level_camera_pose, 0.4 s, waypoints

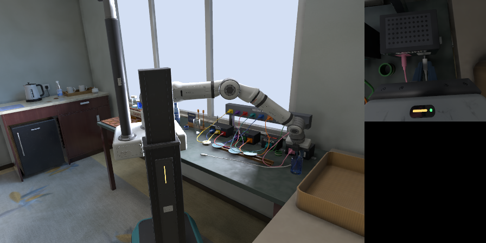R 614 574 1111, 35 88 34, 70 0 -72, 11. Base. Camera 615, -2 30 95, 100 6 0
R654644528535588534570500428011 B500500500

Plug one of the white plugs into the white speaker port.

R657643531535587534569500428000
